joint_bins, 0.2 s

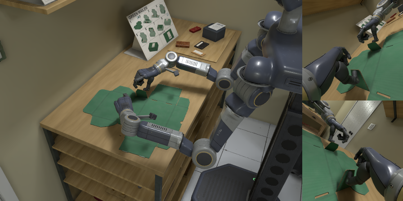R joints -6 34 -3 66 65 -57 -67, 612 48 896, 29 52 -80, 38 71 60, 29, tips 17 16 107, 16 77 107, 6 44 74, -10 40 66, -21 39 60. L joints 46 35 -37 71 88 -65 -71, 599 206 899, 38 -46 -80, -51 62 -60, 28, tips 17 -17 106, 16 -77 107, 6 -44 74, -10 -40 66, -21 -39 60. Torso joints 566. Base. Camera 71 1046 1762, 33 -70 -64, -90 -43 0

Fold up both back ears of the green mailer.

119 124 126 128 121 146 134 80 127 128 128 128 128 128 128 128 128 128 128 128 128 128 128 123 118 126 135 119 143 132 77 128 128 128 128 128 128 128 128 128 128 128 128 128 128 128 128 128 128 128
